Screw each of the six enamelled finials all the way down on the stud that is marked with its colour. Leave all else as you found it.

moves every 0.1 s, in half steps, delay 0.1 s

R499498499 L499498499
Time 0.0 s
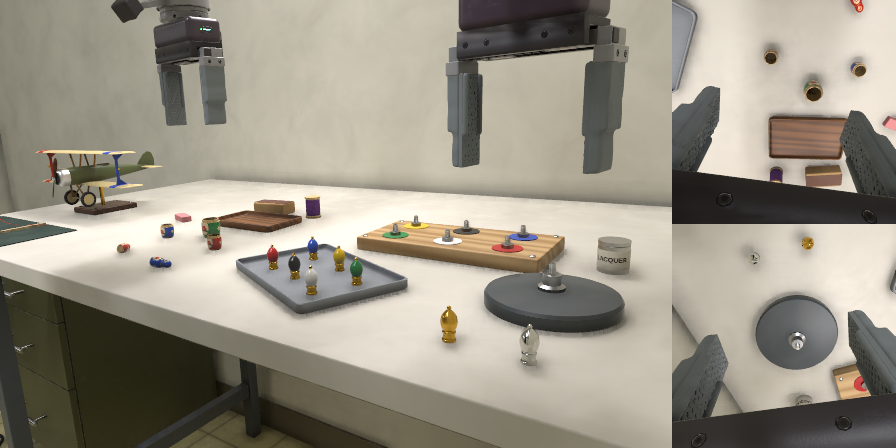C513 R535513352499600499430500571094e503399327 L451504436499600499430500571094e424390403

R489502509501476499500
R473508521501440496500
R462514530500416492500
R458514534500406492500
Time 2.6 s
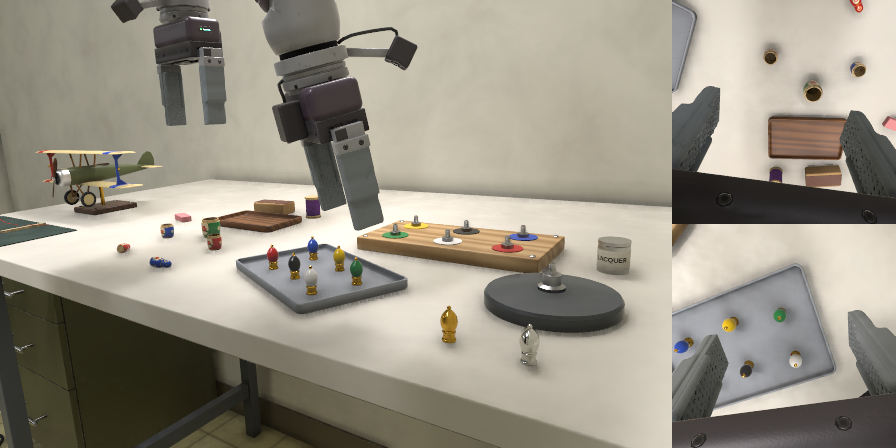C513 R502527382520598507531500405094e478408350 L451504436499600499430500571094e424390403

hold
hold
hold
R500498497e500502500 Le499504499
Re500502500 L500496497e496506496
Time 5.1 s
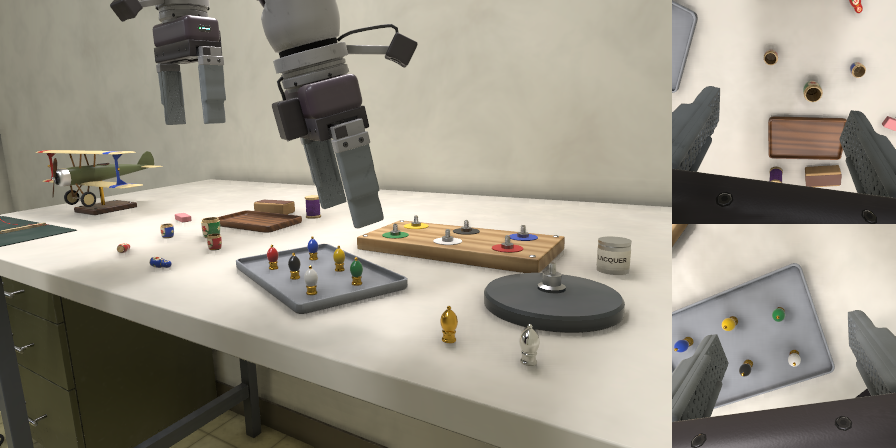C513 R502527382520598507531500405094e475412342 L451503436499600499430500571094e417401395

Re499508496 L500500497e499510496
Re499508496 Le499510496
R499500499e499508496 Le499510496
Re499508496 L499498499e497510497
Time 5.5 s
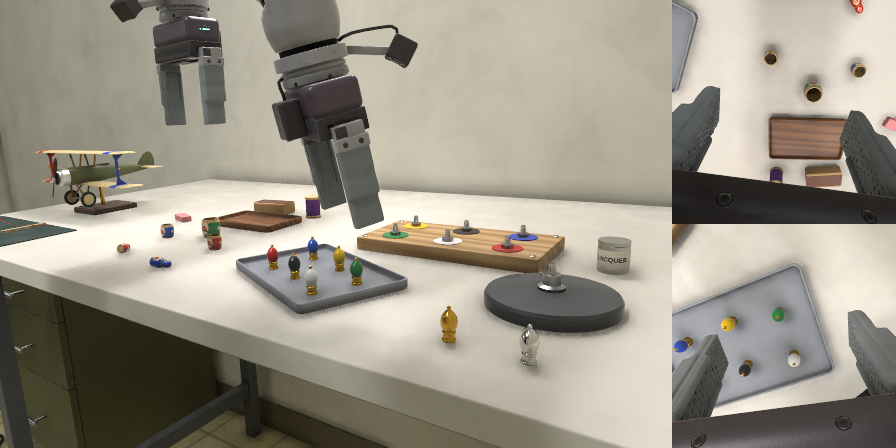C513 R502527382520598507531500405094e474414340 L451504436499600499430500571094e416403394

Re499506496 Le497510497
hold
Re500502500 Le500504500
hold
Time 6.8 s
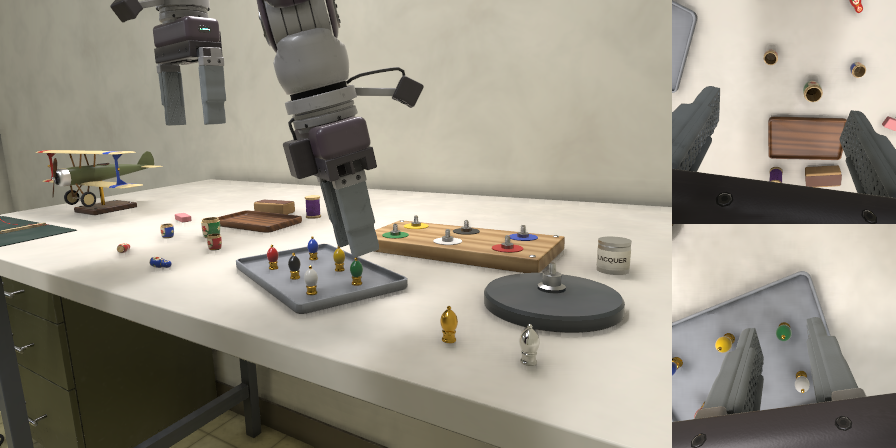C513 R504536384520598505530499405036e476422345 L451504436499600499430500571094e416404393

hold
hold
R500518500503500500495
R500536500503500500492
R501538499
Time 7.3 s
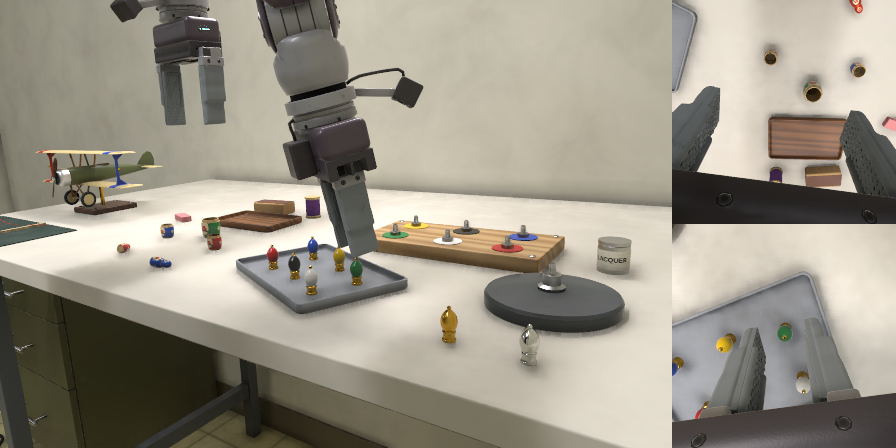C513 R504538384520598506530500405031e476423345 L451504436499600499430500571094e416404393

R500530497
R500516497
hold
R499498499
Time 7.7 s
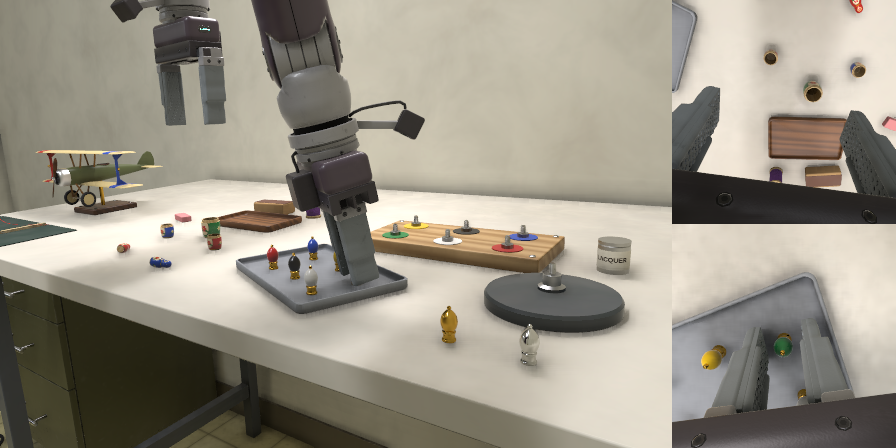C513 R504544384520598506530500405028e478428347 L451504436499600499430500571094e416404393

R499498499500500500472
hold
hold
hold
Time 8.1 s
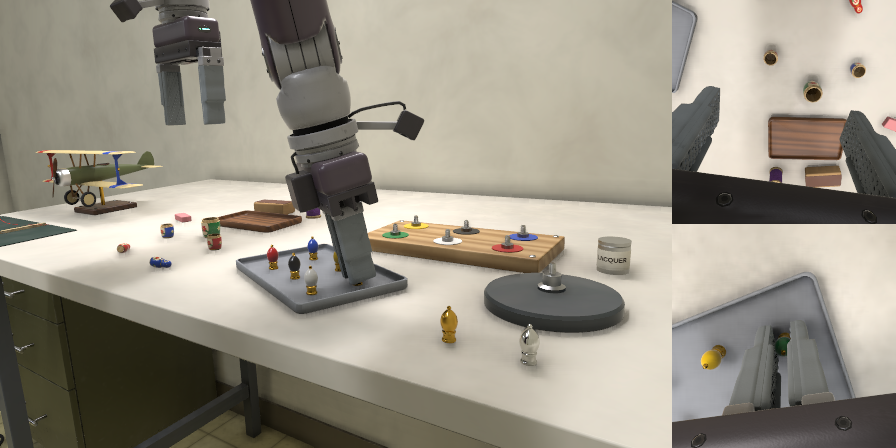C513 R504544384520598506530500405012e477428347 L451504436499600499430500571094e416404393

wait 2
R500474497
R500448500500498500500
R504430513500486500500
R509428528500472500500
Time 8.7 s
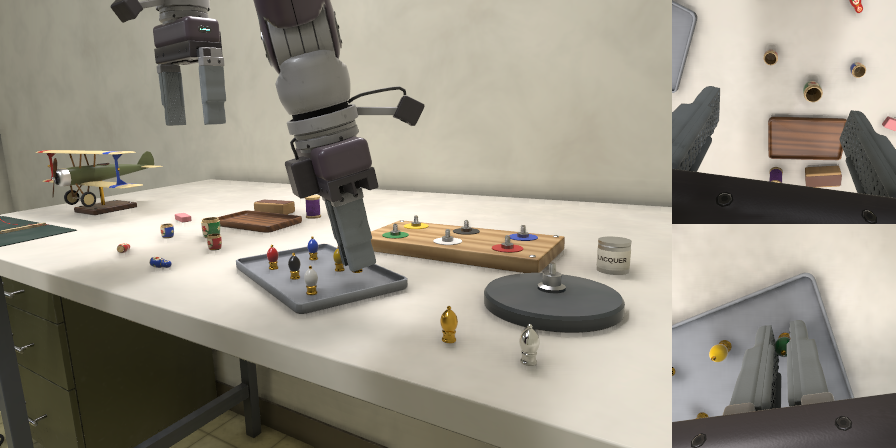C513 R504539384520598507531500405012e477424345 L451504436499600499430500571094e416404393

R520444556500464500500
R529470579500462500500
R534488593500462500500
R533496595501462499500
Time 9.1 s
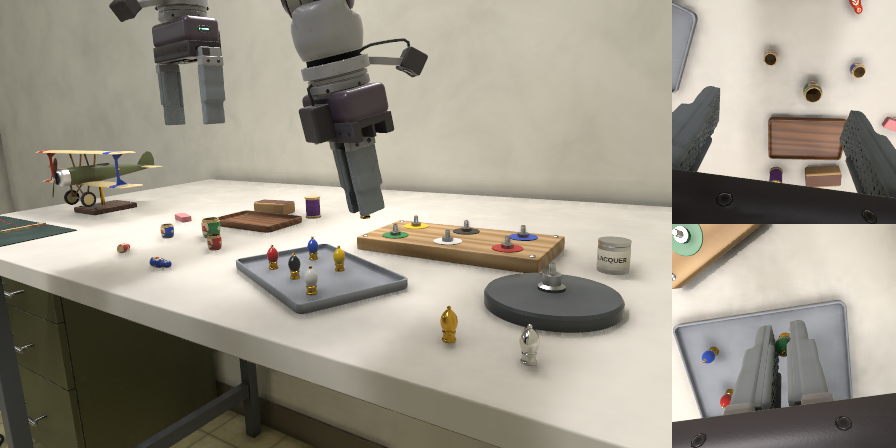C513 R508528396517598510553500415012e478421346 L451504436499600499430500571094e416404393

R530504586501466499500
R524512572504472499500
R516524544504484499500
R509530517
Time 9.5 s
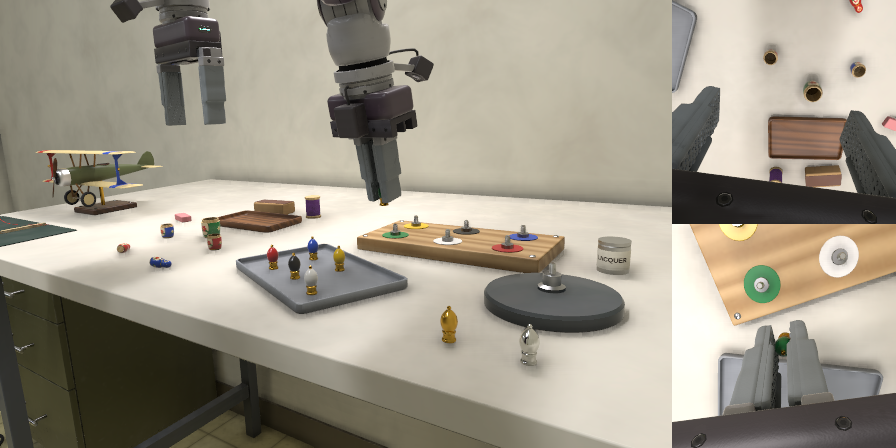C513 R515529414514598514572500431012e482435353 L451504436499600499430500571094e416404393

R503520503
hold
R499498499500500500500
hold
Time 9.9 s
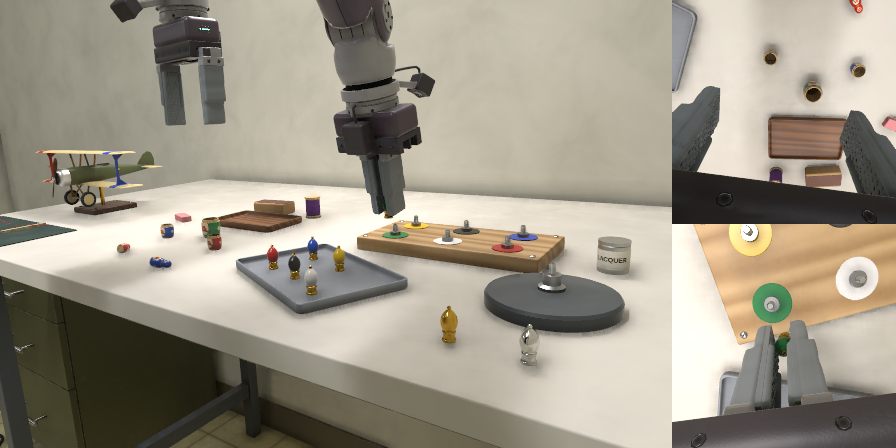C513 R516533417514598516574500432012e483440355 L451504436499600499430500571094e416404393

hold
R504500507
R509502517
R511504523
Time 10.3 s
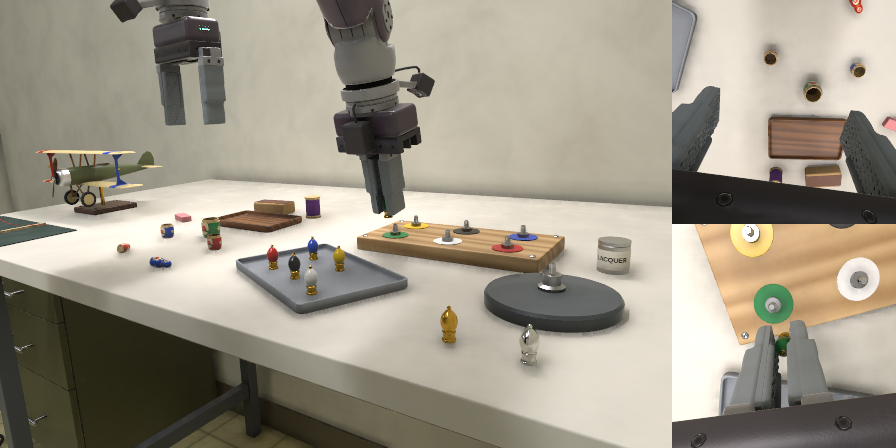C513 R516533418514598515574500432012e483441355 L451504436499600499430500571094e416404393

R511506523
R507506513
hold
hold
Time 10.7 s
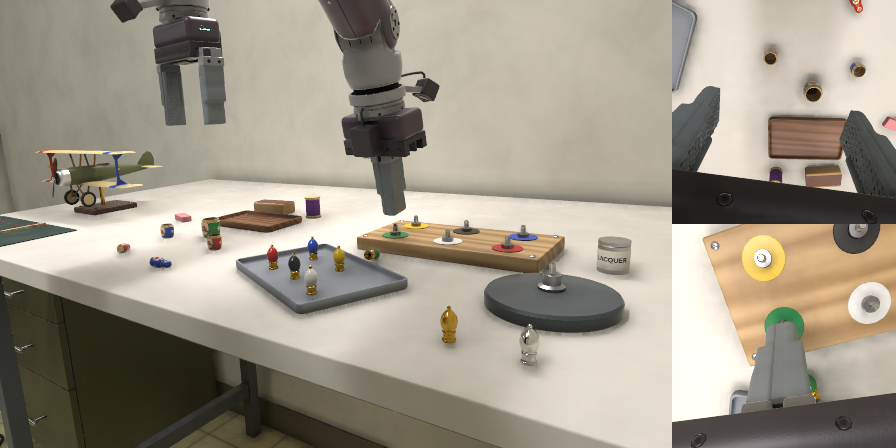C513 R518535422514598515574500432000e484448357 L451504436499600499430500571094e416404393

R499498496500500500540
R500498497500500500540
R500498497500500500540
R500498497500500500540
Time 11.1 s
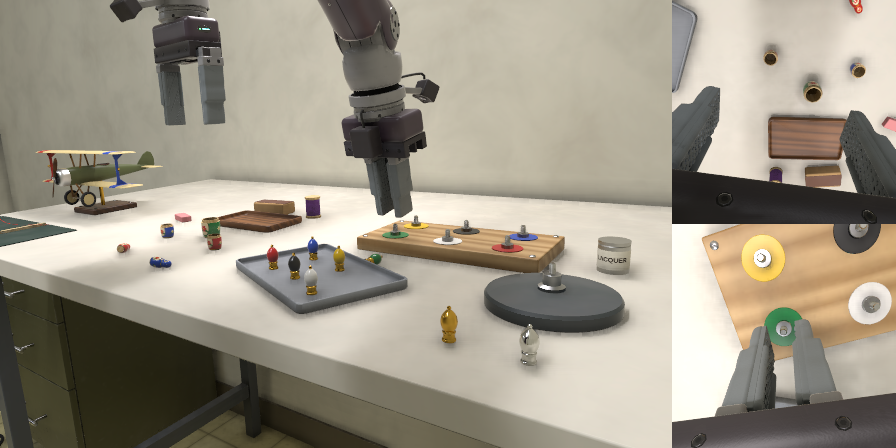C513 R518535422514598515574500432034e484448357 L451504436499600499430500571094e416404393

R499498499500500500540
R499498499500500500521
hold
hold
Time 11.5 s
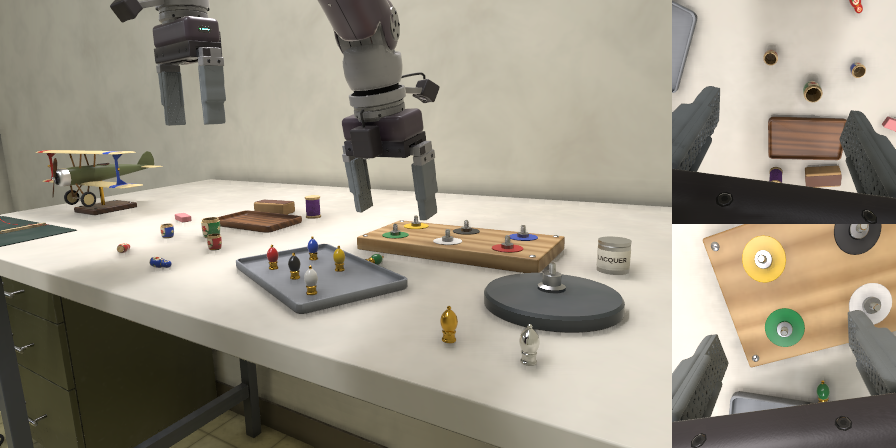C513 R518535422514598515574500432094e484449357 L451504436499600499430500571094e416404393

hold
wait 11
R499476496500500500460
R497456492500502500460
R490450470497502503460
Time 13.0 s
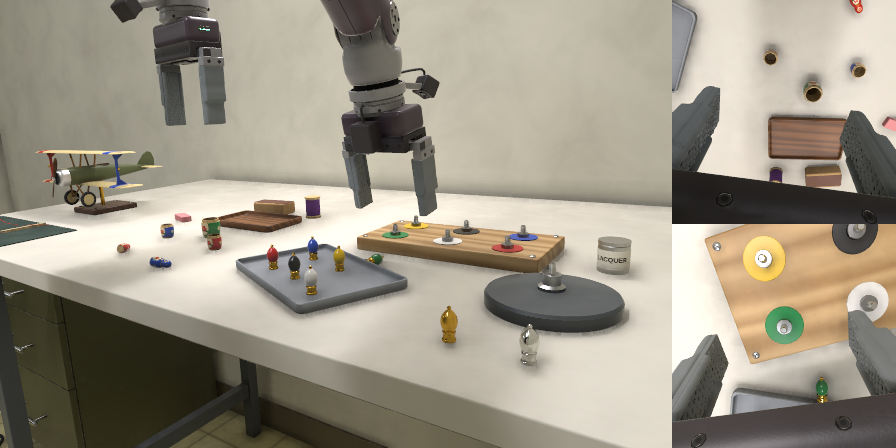C513 R518532422514598515573500432079e484447357 L451504436499600499430500571094e416404393

R479464442494504506472
R471490424494506506500
R469516421494506506500
R477544444493506507500
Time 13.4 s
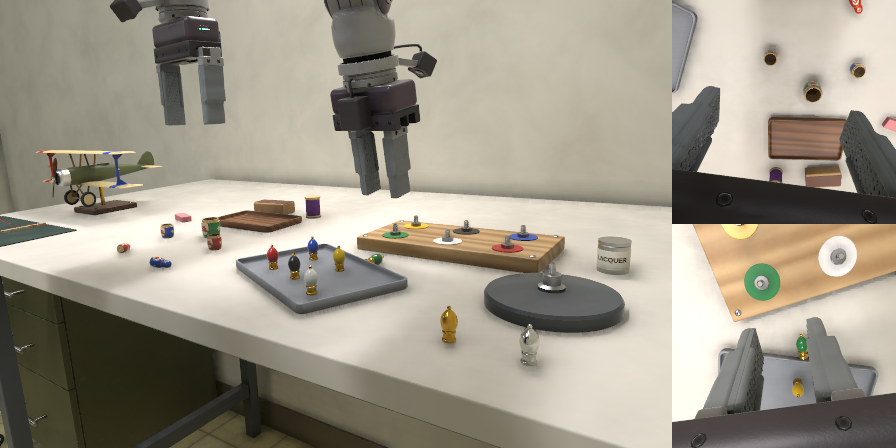C513 R514527410511599512571500430036e482433352 L451504436499600499430500571094e416404393

R489560472493504507500
R497556489
R500540494499502501500
R499520496
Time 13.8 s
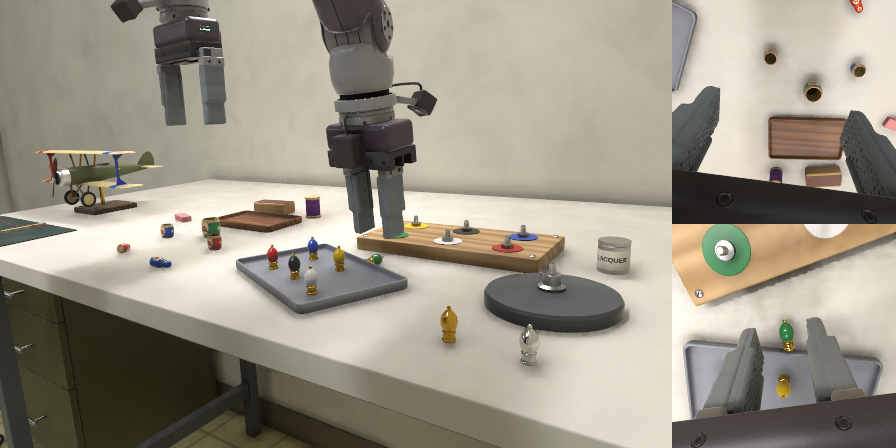C513 R511540405508599508569500428036e483437353 L451504436499600499430500571094e416404393

hold
R499500499500500500500
hold
R500498497
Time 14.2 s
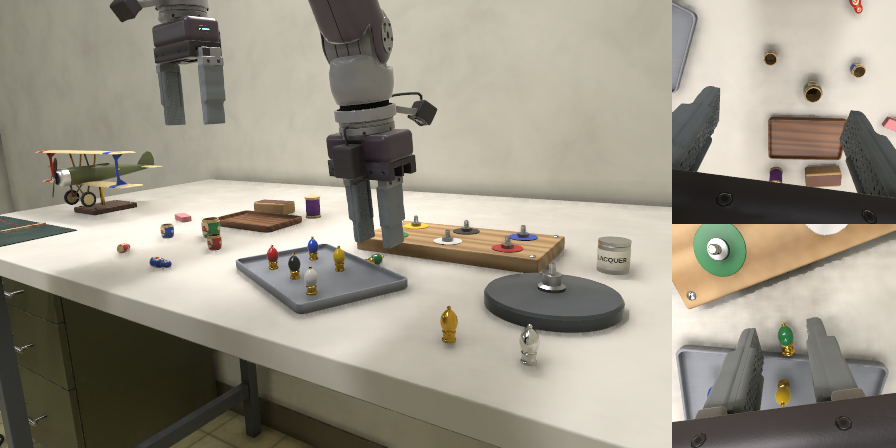C513 R511541405508599507569500428036e483438353 L451504436499600499430500571094e416404393

hold
R500498497500500500486
R499506499500502500500
R500514500500504500500
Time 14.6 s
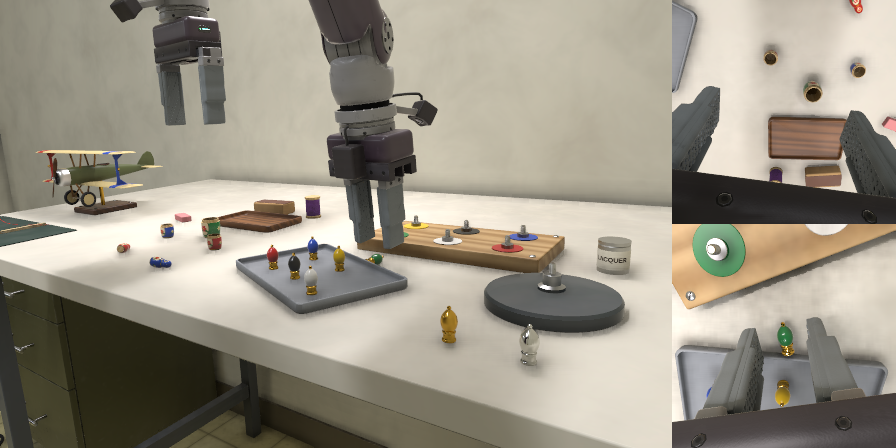C513 R511541405508599507569500427022e483438353 L451504436499600499430500571094e416404393

R501518499
R500518497
R500516497
R499512499
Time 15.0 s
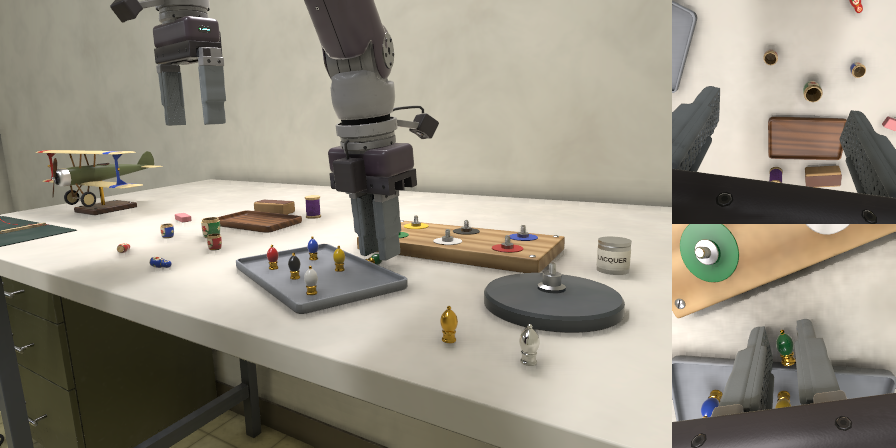C513 R511545405508599507568500426022e484441354 L451504436499600499430500571094e416404393

R499508499
hold
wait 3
R500500497
hold
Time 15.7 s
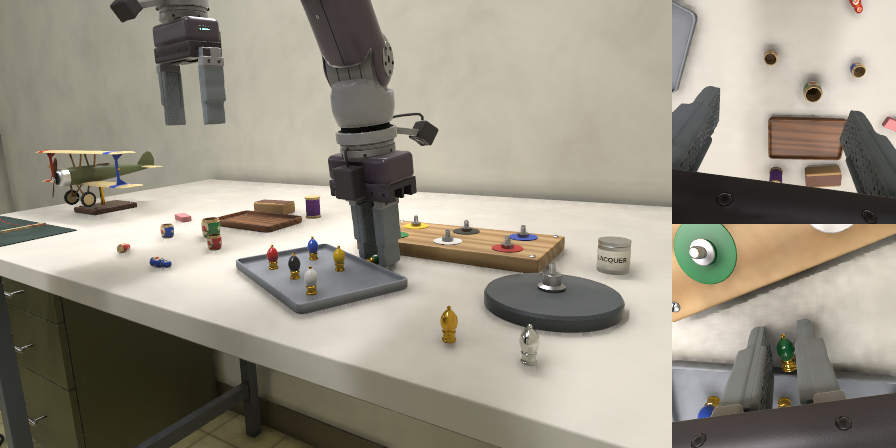C513 R511547405508599507568500426022e484443354 L451504436499600499430500571094e416404393

R500502497
hold
R499502499
R499498499
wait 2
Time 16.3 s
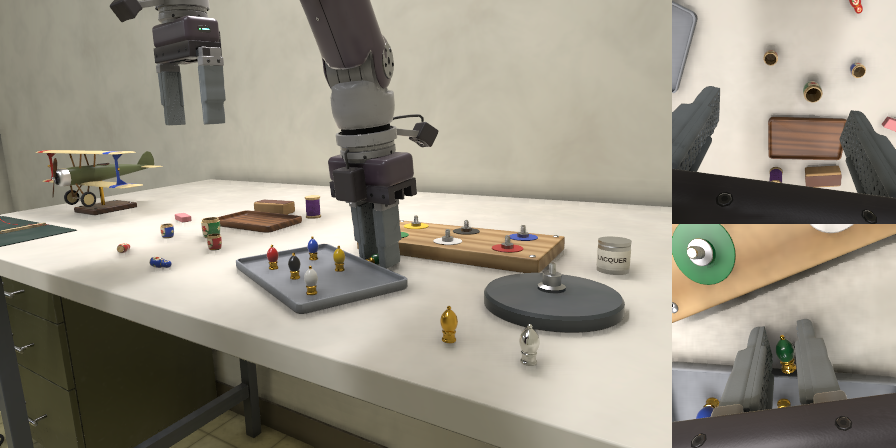C513 R511547405508599507568500426022e484443354 L451504436499600499430500571094e416404393

R500498497
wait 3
R499496499500500500478
hold
hold
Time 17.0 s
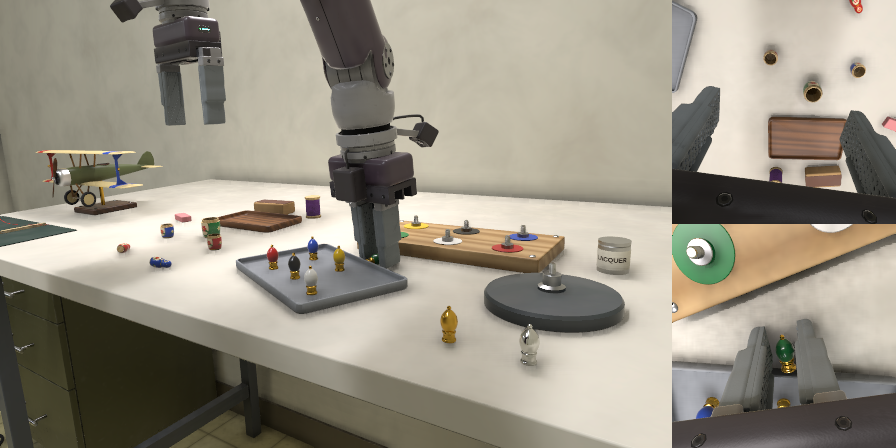C513 R511547405508599507568500426020e484443354 L451504436499600499430500571094e416404393

hold
hold
hold
R500482497
R500466497500502500500
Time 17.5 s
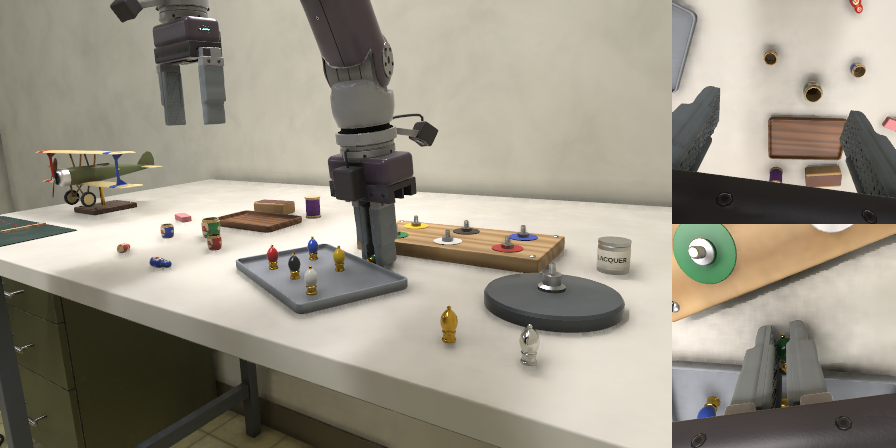C513 R511547405508599507568500426011e484443354 L451504436499600499430500571094e416404393

R500458497500510500500
R500458497499518501500
R500462494500528503500
R500468494500534503500
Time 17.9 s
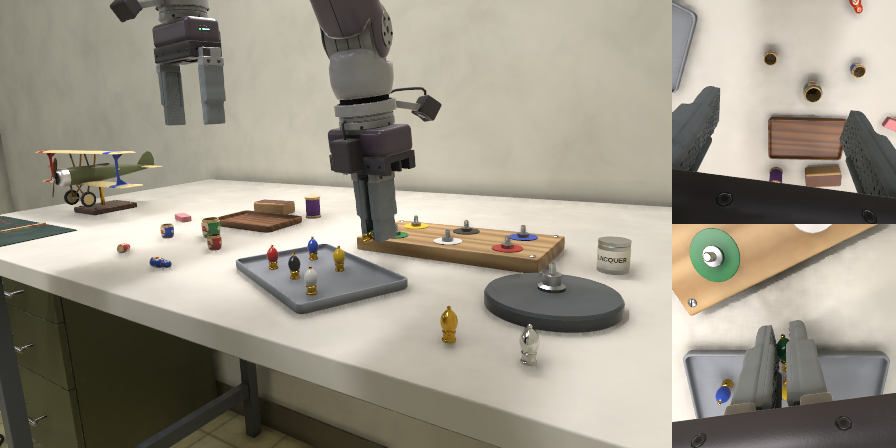C513 R511538405508599506560500420011e483437353 L451504436499600499430500571094e416404393

R499472490500536503500
R497474486499536501500
R494476480499538501500
R493478476499538501500
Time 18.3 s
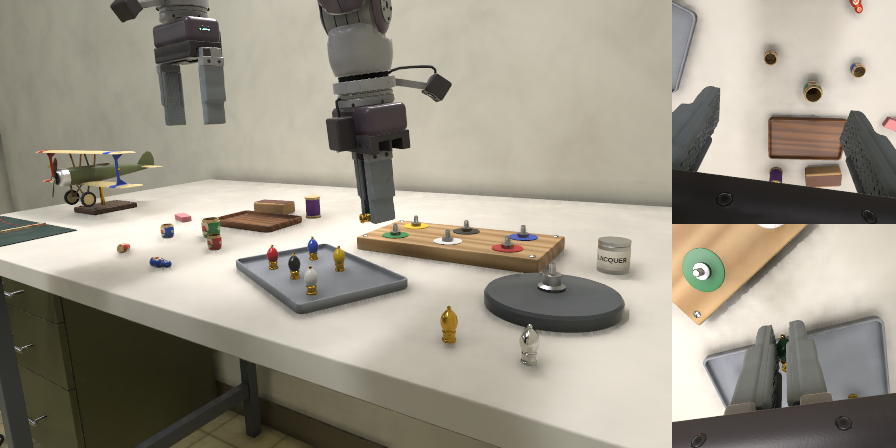C513 R511532403508600504536501407011e482433351 L451504436499600499430500571094e416404393

R491484472499536501500
R491488472499536501500
R491492472499538501500
R490496470499538501500
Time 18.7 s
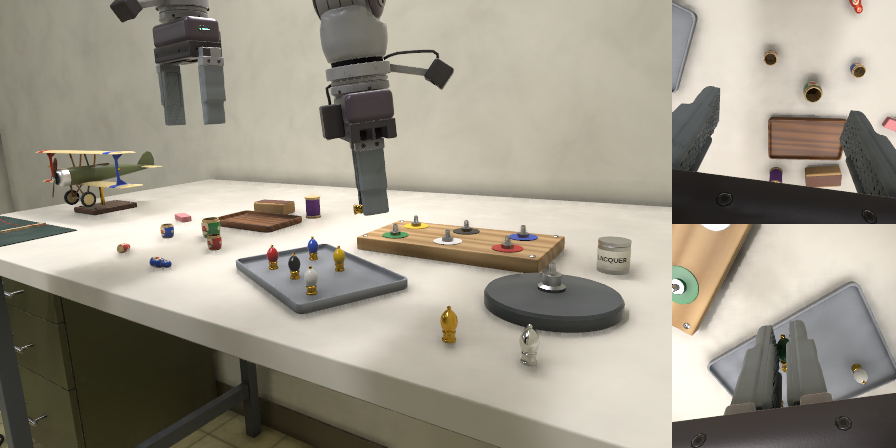C513 R509529397508600501505500400011e481427349 L451504436499600499430500571094e416404393

R489500469499536501500
R489500469500536500500
R489504469500536500500
R490506470499536501500
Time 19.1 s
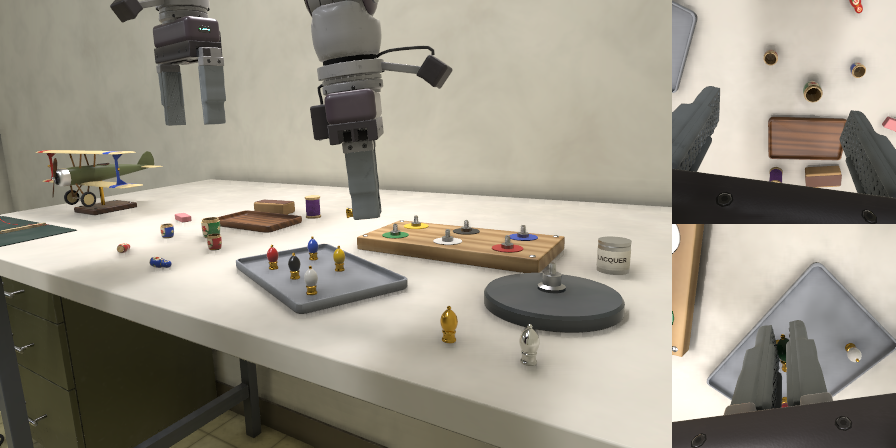C513 R507530390508600498478500403011e480424347 L451504436499600499430500571094e416404393

R490510473499536501500
R491516475499538499500
R493520482499538499500
R494524486499536499500
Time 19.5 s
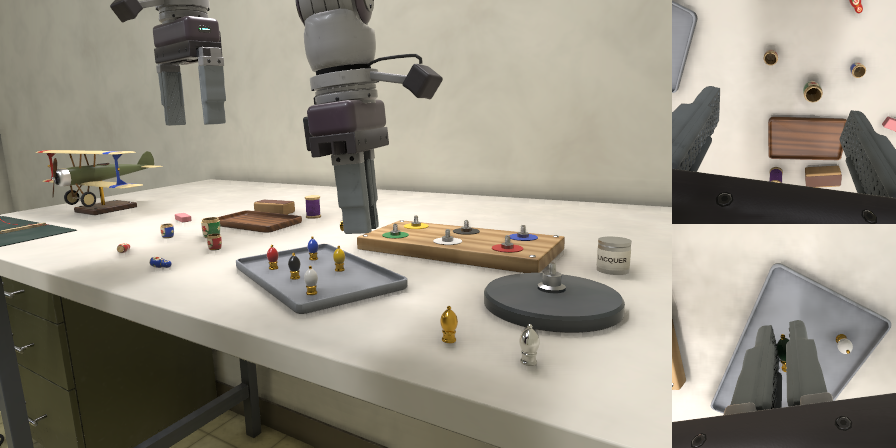C513 R505533386507600496454500411011e480424346 L451504436499600499430500571094e416404393

R496526490499536499500
R497526494500536497500
R499528496501530499500
R499532496501524499500
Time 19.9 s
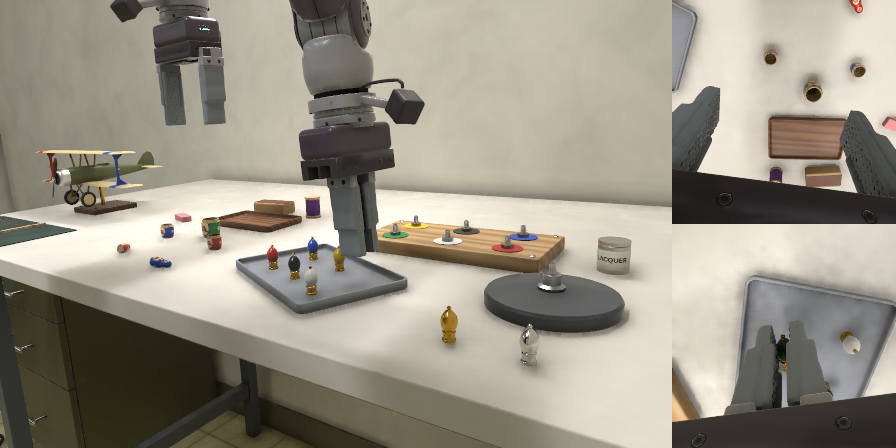C513 R504540384507599493431500428011e481429348 L451504436499600499430500571094e416404393

R497528497500514500500
R499524499
hold
R500504497
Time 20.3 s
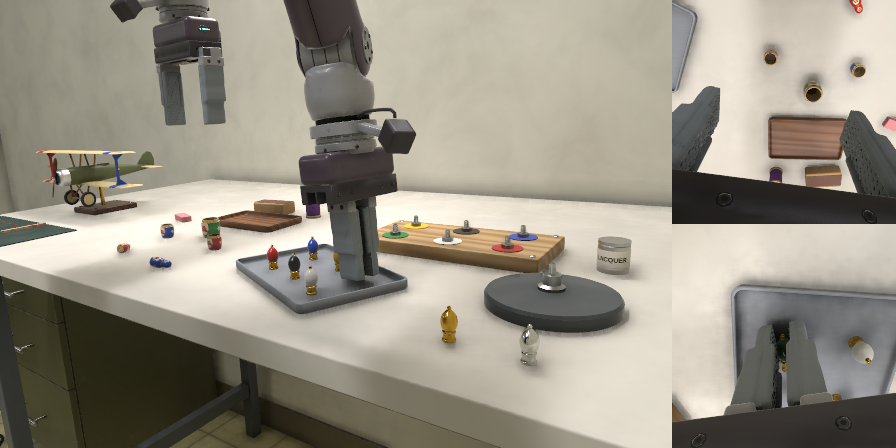C513 R504545384507599492426499433011e481432350 L451504436499600499430500571094e416404393

hold
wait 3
R499500499
R499502499
hold
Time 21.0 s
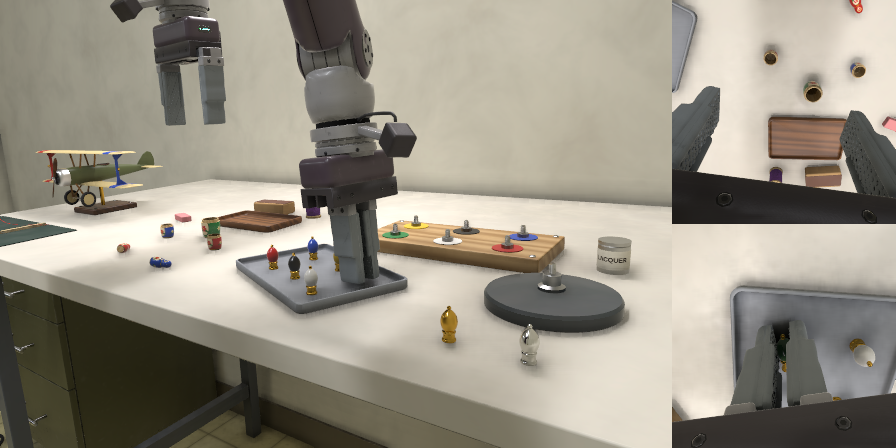C513 R504545384507599492426500432011e481433350 L451504436499600499430500571094e416404393

R500502497
R500502497
R500498497
hold
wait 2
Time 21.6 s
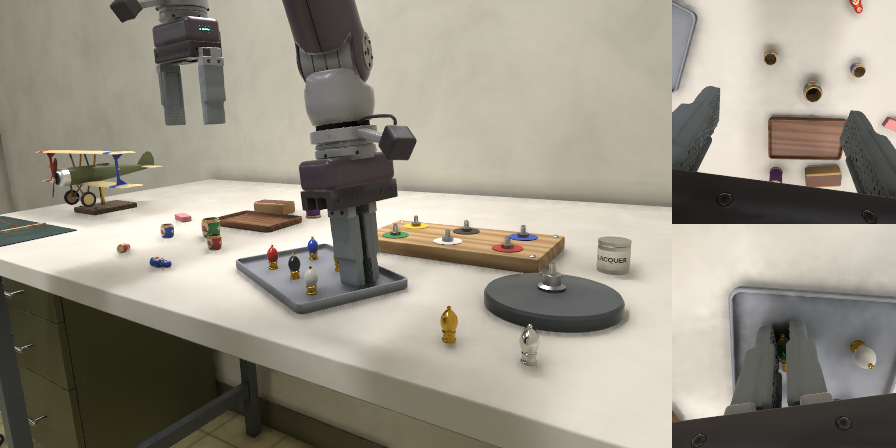C513 R504546384507599492426500432011e481433350 L451504436499600499430500571094e416404393

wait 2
R499498499500500500510
R499498499501500499504
hold
R500498497500500500504
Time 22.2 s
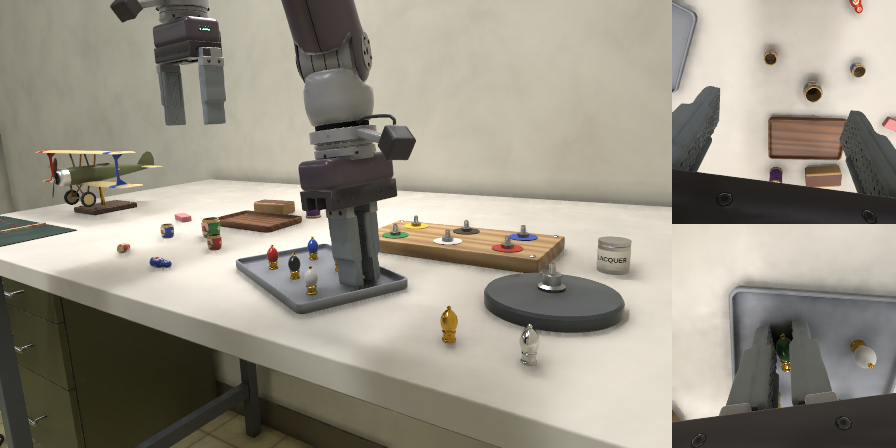C513 R504546384507599492426500432015e481433350 L451504436499600499430500571094e416404393

hold
hold
R499498499500500500508
hold
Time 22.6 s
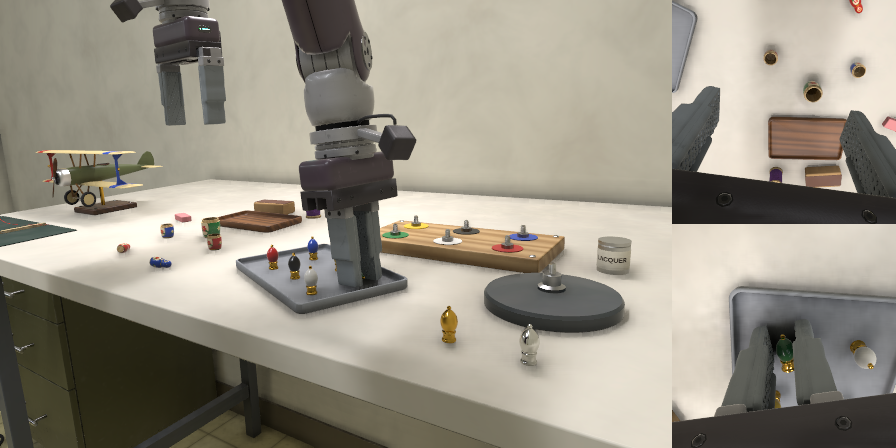C513 R504546384507599492426500432027e481433350 L451504436499600499430500571094e416404393

R499498499500500500504
R500486497
R500470497500500500504
R500462497
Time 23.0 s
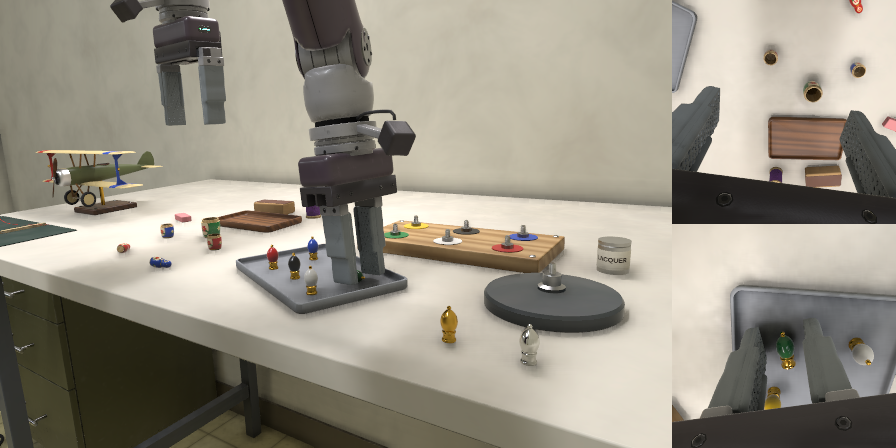C513 R504544384507599492426500432035e481433350 L451504436499600499430500571094e416404393

R499464499
R499476499
R501488499
R501496499
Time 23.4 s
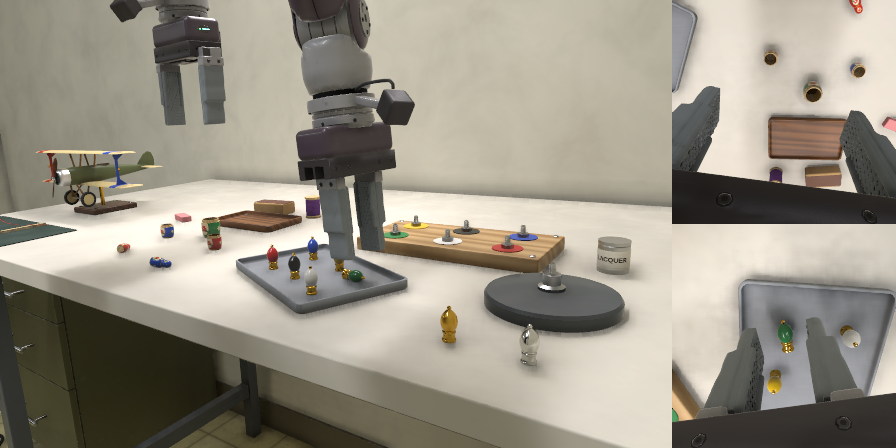C513 R504538384507599492426500432035e480428348 L451504436499600499430500571094e416404393

hold
hold
R494500500514500514500
R490500504533500530500
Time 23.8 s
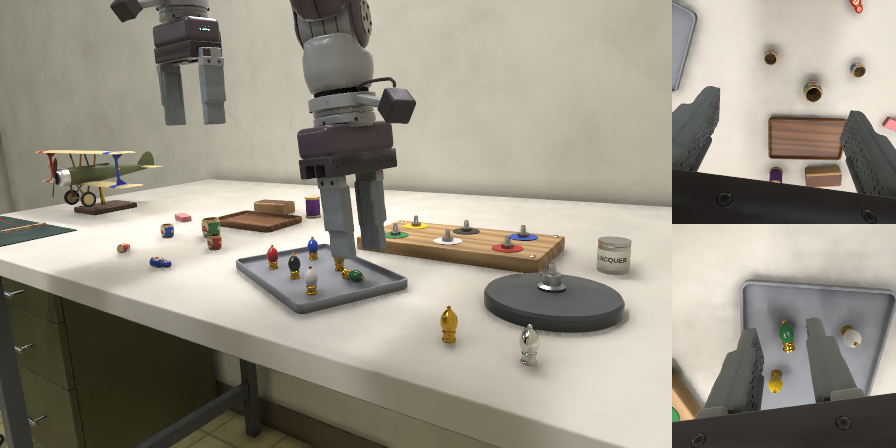C513 R504538384506600493426500432035e480427348 L451504436499600499430500571094e416404393

R492500506543500539500
R494498506547500544500
R496498507547502544500
R494498509545500539500
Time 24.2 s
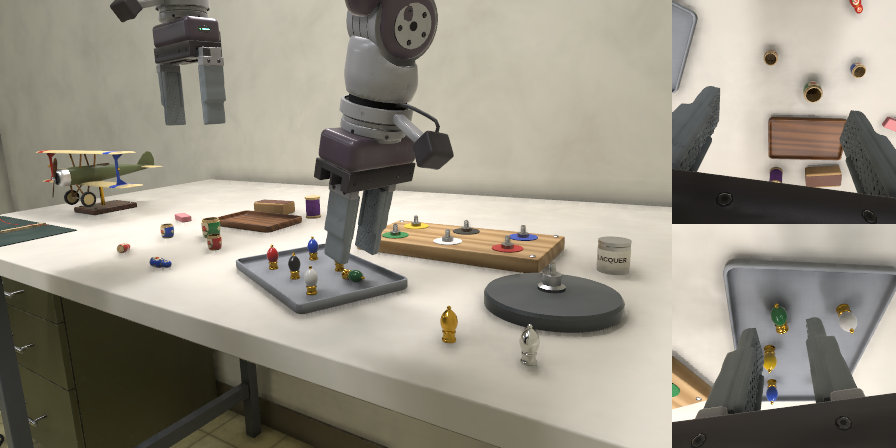C513 R502538386478595523426499433035e489427341 L451504436499600499430500571094e416404393

R496498507533500527500
R499498501516500513500
R499498499
R499498499
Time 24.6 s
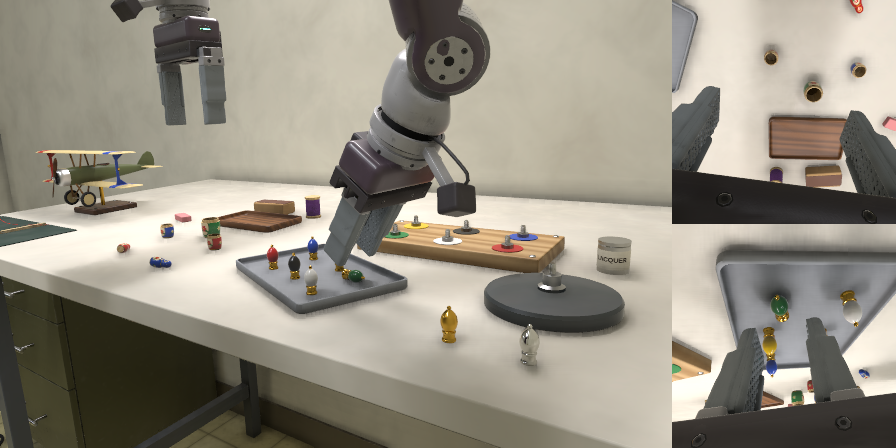C513 R501538387463584540426500432035e496432335 L451504436499600499430500571094e416404393

R499498499500502500487
R499504501500506500500
R496510501503510500500
R496516501501508499500
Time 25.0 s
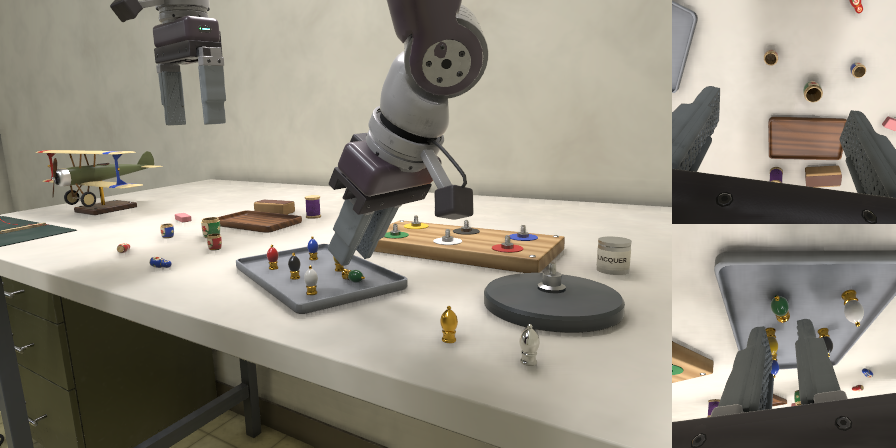C513 R501539388464584541424500435022e496432335 L451504436499600499430500571094e416404393

R497518500500504500500
R497518500
R499516499
R500510497
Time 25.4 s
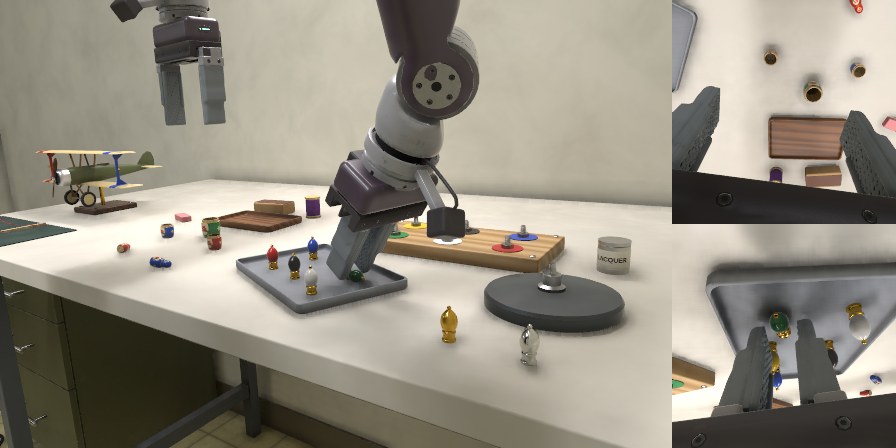C513 R501543388465584542422500437022e496435336 L451504436499600499430500571094e416404393

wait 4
R499500499
R499502499
R499502499
R499498499
hold
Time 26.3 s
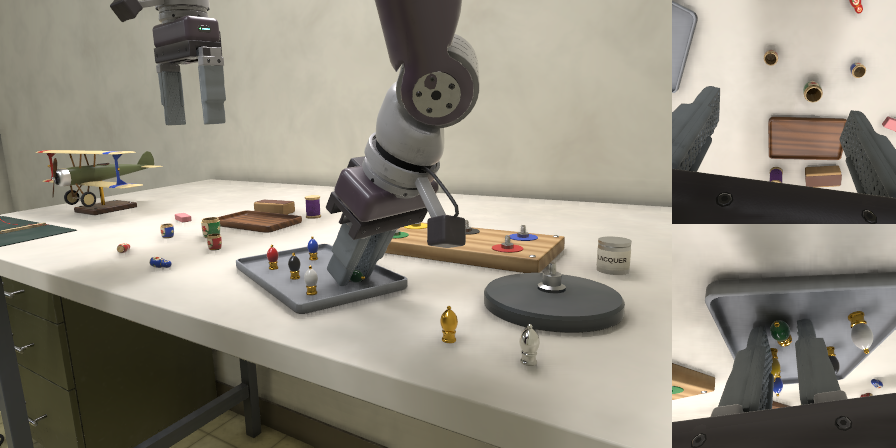C513 R501544388465584542422500437022e497437336 L451504436499600499430500571094e416404393

hold
hold
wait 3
R499498499500500500478
hold
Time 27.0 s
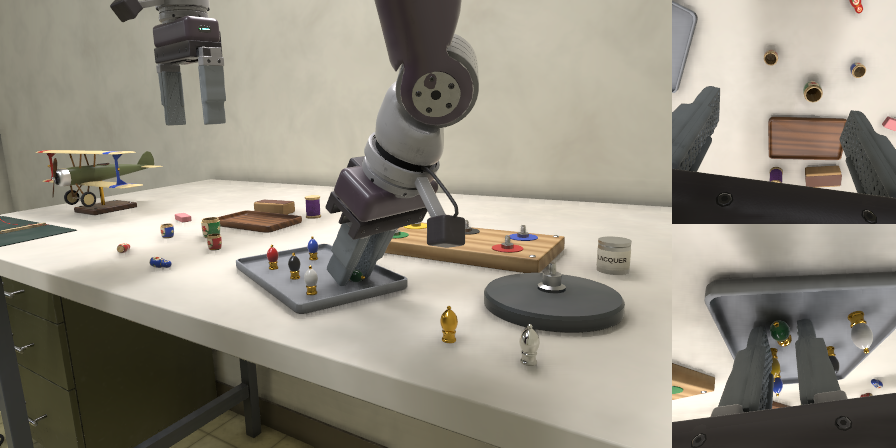C513 R501544388465584542422500437022e496436336 L451504436499600499430500571094e416404393

hold
hold
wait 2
R499480499
R500466500
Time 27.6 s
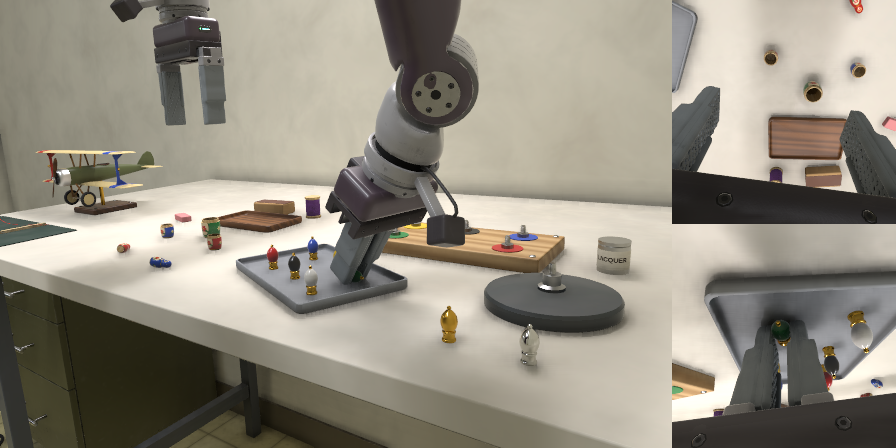C513 R501544388465584542422500437012e496435336 L451504436499600499430500571094e416404393

R500470500497512506500
R500482500493524513500
R501488499492530517500
R503488500492532517500
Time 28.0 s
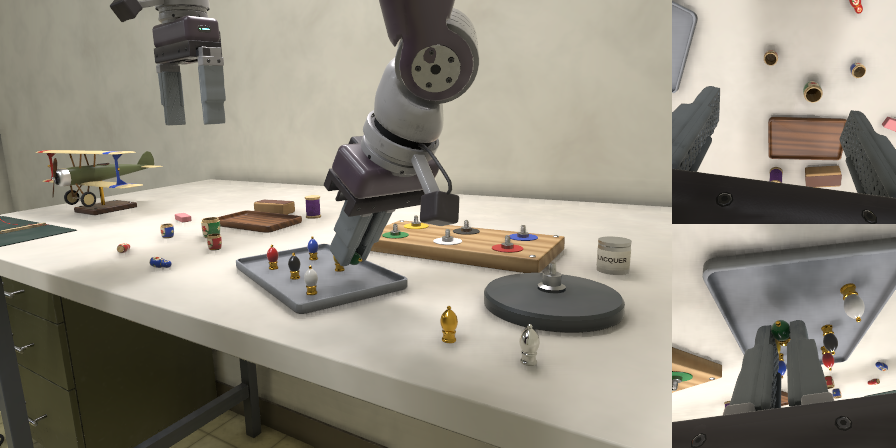C513 R501539388466583544416493447012e496432335 L451504436499600499430500571094e416404393

R503488500492532517500
R501490499492532517500
R501490499492532517500
R503490500492532517500
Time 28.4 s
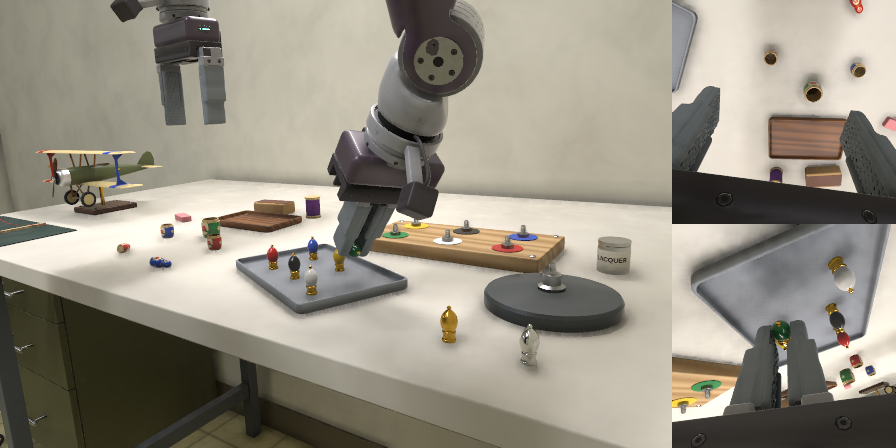C513 R502537388466582547407479469012e496430334 L451504436499600499430500571094e416404393

R503490500492532520500
R501490499492532520500
R501490499493532518500
R501490499493532518500
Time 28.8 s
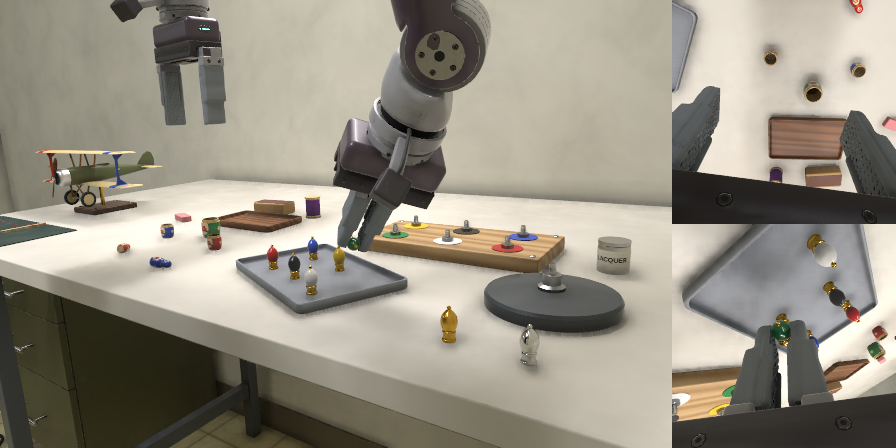C513 R502535388466580549406466491012e497429334 L451504436499600499430500571094e416404393

R501490499492530520500
R501490499492530520500
R501490496493530521500
R501490496493530521500
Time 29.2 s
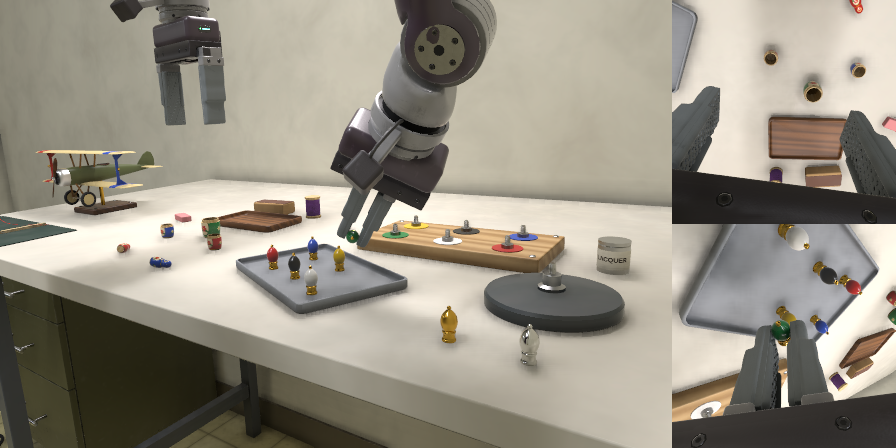C513 R503533389467579552413453515012e497428333 L451504436499600499430500571094e416404393

R503492497492530520500
R501492499492530520500
R500492497493530521500
R503490497493530521500
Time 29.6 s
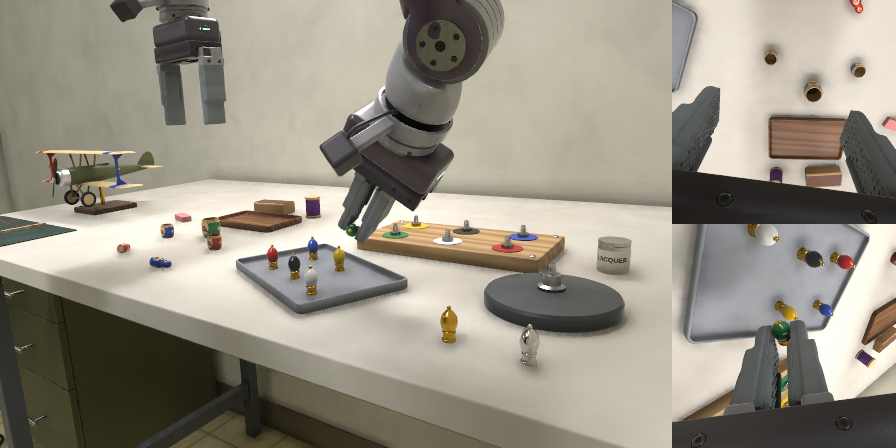C513 R503532388467576555429441539012e498427332 L451504436499600499430500571094e416404393

R504490496493530521500
R501490496493530521500
R501492496493530521500
R503492494493530524500
